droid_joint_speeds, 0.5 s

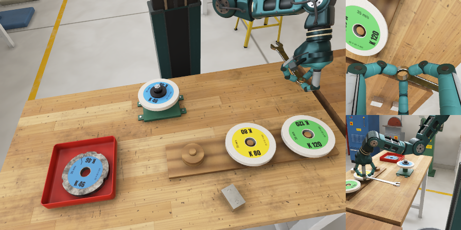R joints -38 29 81 -27 -83 -137, 497 273 138, -4 1 -100, -99 14 4, 26, tips 0 -23 135, 17 10 136, -18 10 136. Torso joints 842. Base. Camera 966 -199 697, -63 7 -77, 22 97 -9

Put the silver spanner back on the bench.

[0.01, 0.11, -0.76, 0.26, 0.85, -0.40, 0.93, 0.000, 0.000, 0.000, 0.000, 0.000, 0.000, -0.001, -0.002, -0.002, 0.000, 0.000, 0.000, 0.000]
